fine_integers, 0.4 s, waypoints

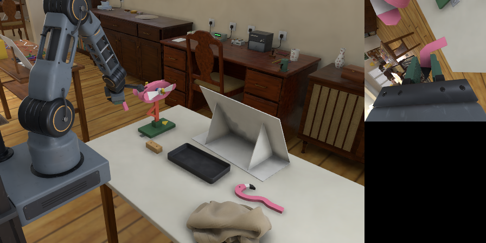R 451 236 1007, 35 52 -78, -36 -70 -62, 25. Base. Camera -228 -827 1556, 63 62 -47, 70 -71 1
45113,23629,100662,-24115,6179,-3011,2505,0,0,0

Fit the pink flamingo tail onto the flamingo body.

50670,21677,108400,-19267,5704,-2005,36,-1,0,-3
